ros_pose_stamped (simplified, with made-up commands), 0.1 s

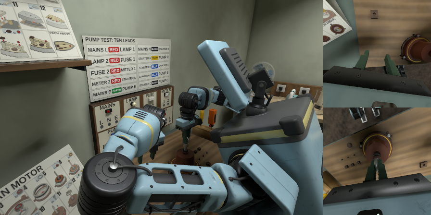R 401 1 205, 0 0 -100, 12 99 0, 8. L 422 251 219, 25 -6 -97, -26 -97 0, 46. Base. Camera -31 664 651, 63 -70 -33, -74 -67 1
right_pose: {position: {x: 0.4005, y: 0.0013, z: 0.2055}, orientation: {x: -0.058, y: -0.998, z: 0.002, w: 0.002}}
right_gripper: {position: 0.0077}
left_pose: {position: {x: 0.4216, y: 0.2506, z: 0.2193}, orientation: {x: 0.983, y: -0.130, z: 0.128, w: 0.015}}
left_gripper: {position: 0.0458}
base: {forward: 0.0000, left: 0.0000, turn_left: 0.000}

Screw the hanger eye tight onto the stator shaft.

right_pose: {position: {x: 0.4006, y: 0.0013, z: 0.2055}, orientation: {x: -0.294, y: -0.956, z: 0.001, w: 0.002}}
right_gripper: {position: 0.0004}
left_pose: {position: {x: 0.4214, y: 0.2509, z: 0.2197}, orientation: {x: 0.983, y: -0.130, z: 0.128, w: 0.015}}
